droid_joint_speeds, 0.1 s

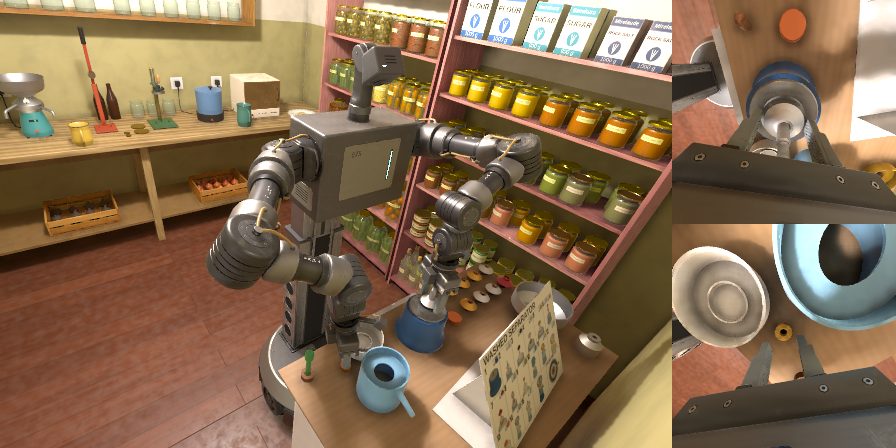R joints 93 43 -120 121 -58 -13 -81, 425 -267 914, 4 9 -99, 90 -43 0, 35. L joints 105 -2 -114 101 -64 10 85, 455 5 1003, 0 0 -100, 95 -30 0, 60. Torso joints 815. Base. Camera 817 -680 1685, -64 54 -55, 59 80 11

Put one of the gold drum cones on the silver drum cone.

[0.01, 0.01, 0.00, 0.03, -0.01, 0.00, 0.02, 0.68, 0.26, 0.00, 0.01, 0.11, 0.06, 0.20, 0.11, 0.45, -0.005, 0.000, 0.000, 0.00]
